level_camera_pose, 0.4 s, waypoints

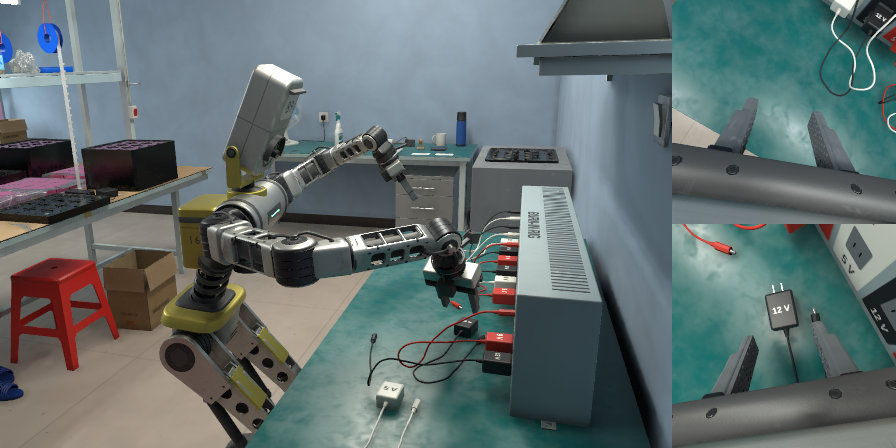R 258 516 1173, 28 86 42, 83 0 -56, 58. L 224 399 1754, 55 84 2, 3 0 -100, 54. Base. Camera 605, -1 27 96, 100 3 0
R565629543528586542583500444058 L556600688555584502503500400054 B500500500

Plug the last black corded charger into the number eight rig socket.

R569646551528587542583500444058
